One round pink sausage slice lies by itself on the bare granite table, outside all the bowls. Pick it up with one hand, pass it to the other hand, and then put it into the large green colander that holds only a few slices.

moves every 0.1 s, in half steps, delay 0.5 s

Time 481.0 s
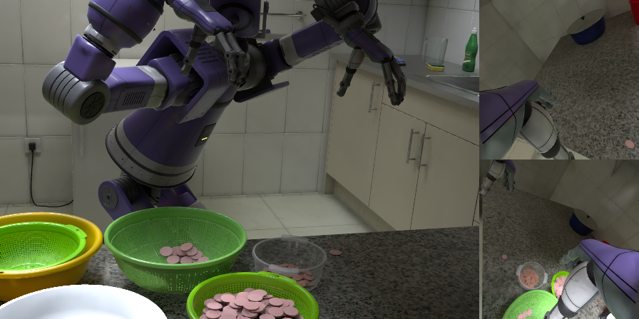C517 R491539519500600500586500449096t515488623i521606624m504606625r487607622e430552518 L572552554500600500414500551096t515512623i521394624m504394625r487393622e579518635

hold
Lm500502500
Li498500500m500519499r500511501
Li496500500m500544485r500542494
Li495500500m502556462r502564467
Li496500500m502543456r503553447
Lm502520467
Lr501503475
Lm500502493r500500492
Lm500500495r500500496
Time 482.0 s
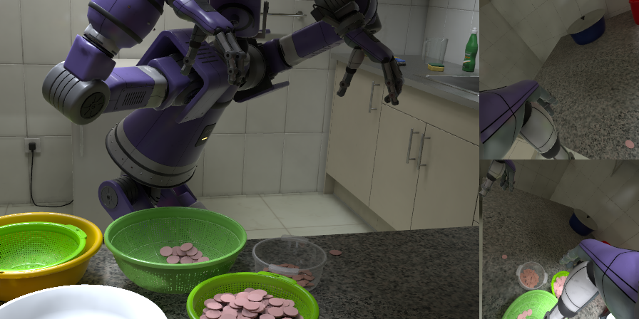C517 R491539519500600500586500449096t515488623i521606624m504606625r487607622e430552518 L572552554500600500414500551087t515512623i518395624m504426619r487420621e579518635

Rm500498500 Lr500500498
Ri498500500m500481499r500489501
Ri496500500m500456485r500458494
Ri495500500m502444462r502436467
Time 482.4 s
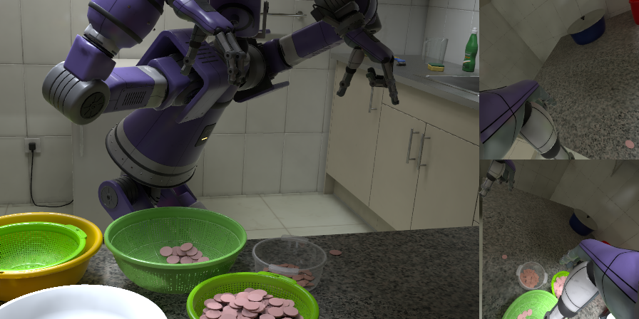C517 R491539519500600500586500449096t515488623i521606624m504606625r487607622e430552518 L572552554500600500414500551072t515512623i515395624m506457578r490460569e579518635

Ri496500500m502457456r503447447
Rm502480467r502475456
Rr501495477
Rm500498493r500499493
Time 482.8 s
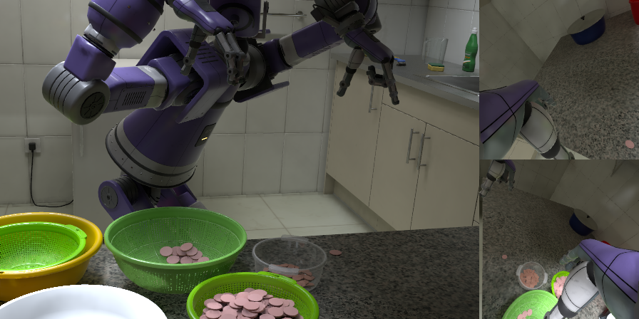C517 R491539519500600500586500449096t515488623i520606624m504596625r487601622e430552518 L572552554500600500414500551072t515512623i515395624m506457574r490460566e579518635

Rm500500495r500500495
R500506500r500501496 L500506500e508526490
R502520500e502520500 L500522500e519572477
R502538498e502536498 L502542498e525608465
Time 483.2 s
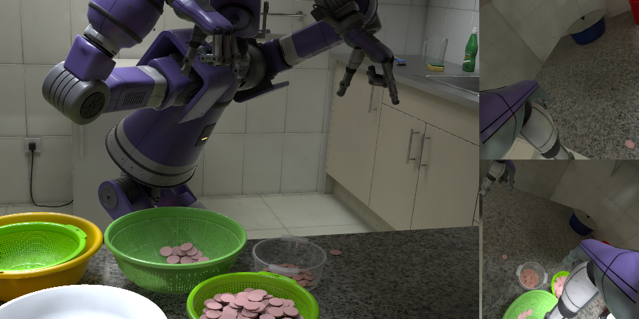C517 R491539519500600500586500449072t515488623i516605624m506544580r490540573e430552518 L572552554500600500414500551072t515512623i515395624m506457574r490460566e579518635

R502548498e498544500 L502550498e519616463
R500546500500500500500e496544502 L500548500e512612461
R498542502e498540502 L498540502e505596468
R498524500e506530498 L498524500e499556480
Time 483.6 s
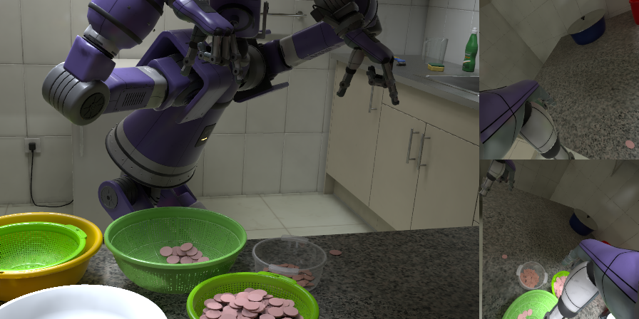C517 R491540519500600500586500449072t515488623i515605624m506543574r490540567e430552518 L572553554500600500414500551072t515512623i515395624m506457574r490460566e580520635

R498510500 L498508500e498522488
Le498502496
hold
hold
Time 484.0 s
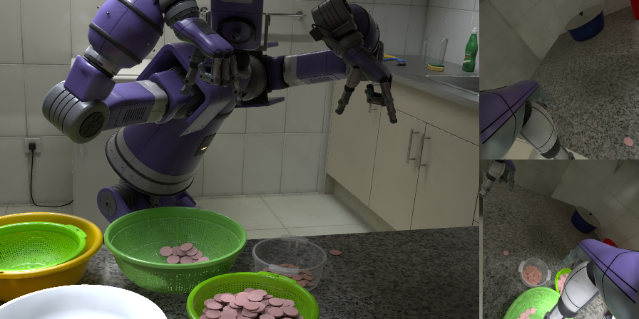C517 R492550518500600500586500449072t515488623i515605624m506544574r490540566e429561519 L572563554500600500414500551072t515512623i515395624m506457574r490460566e584543628

hold
R506502500500496496500t500505501i500490501 L496516496498502502500t500495501i500510501e504500506
R512504502500490492500t500510501i500485501 L492532492496504504500t500490501i500515501e509498514
R522510501500484488500t500511501i500484501 L483556487492506506500t500489501i500516497e515502521
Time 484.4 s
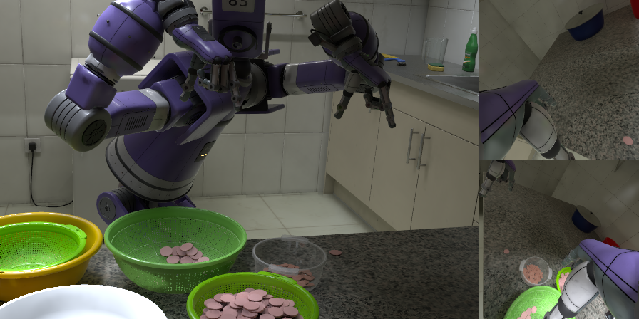C517 R491552519500600500586500449072t515488623i515605624m506544574r490540566e430565518 L572564554500600500414500551072t515512623i515395624m506457574r490460566e584550625

R534516499499478484500t500513500i500487500 L475580481488510508500t500489500i500513489e519506527
R540518498501472480500t500512500i500486500e488516510 L469596477484512511500t500489495i501513483e519514527
R542518500501470478500t500513500i500487500e475526519 L469602477484512513500t500488487i501511486e519536519
R542520500501470476500t500513500i500488500 L469602477484512513500t500488483i500505492e514560507
